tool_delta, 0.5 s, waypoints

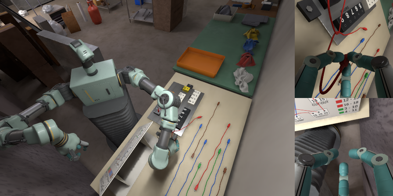R -403 647 180, 0 100 0, -97 0 -26, 23, tips 0 -20 147, 17 10 146, -17 9 146. L 85 816 272, 44 66 61, 38 -75 54, 10, tips 0 16 146, 11 -2 143, -12 -2 143. Base. Camera 947, -8 80 59, 99 10 0

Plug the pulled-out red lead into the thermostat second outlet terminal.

R500500500500500500501t500500500i500500500m500500500 L500568439500500500490t500496498i484504491m516503491 B500500500
